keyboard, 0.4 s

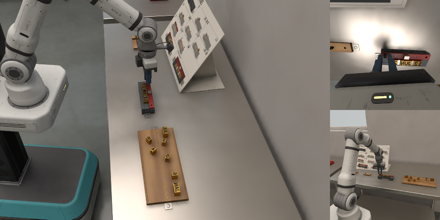R -44 901 1103, 0 100 0, 28 0 -96, 16. Base. Camera 955, 2 70 72, 100 -3 0

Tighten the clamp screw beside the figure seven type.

> r2 q43
